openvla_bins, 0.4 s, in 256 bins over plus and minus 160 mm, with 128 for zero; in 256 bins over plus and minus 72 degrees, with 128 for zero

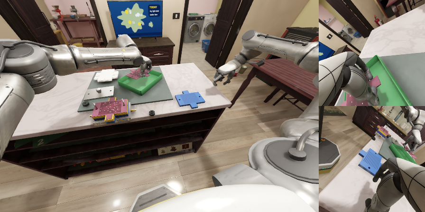R 382 -132 669, 0 69 72, -98 14 -13, 28, tips 15 20 122, 17 82 123, 7 47 80, -11 43 71. L -89 -207 703, -7 62 78, -57 62 -54, 9, tips 17 -33 123, 18 -70 124, 7 -48 68, -11 -47 61. Base. Head -19 46. Camera 466, 0 -69 -72

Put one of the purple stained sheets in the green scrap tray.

128 128 128 128 128 128 70 128 128 128 128 128 128 128 128 128 128 128 128 127 136 137 128 128 128 0 128 128 128 128 128 128 128 128 128 128 128 128 128 128 128 128 128
